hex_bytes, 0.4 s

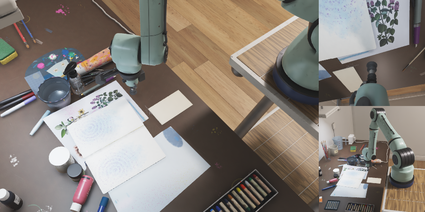R -94 808 583, 0 100 0, -54 0 84, 40. Camera 843, -1 84 55, 100 1 0

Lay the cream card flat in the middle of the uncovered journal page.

5D05437D28027ED7CA000
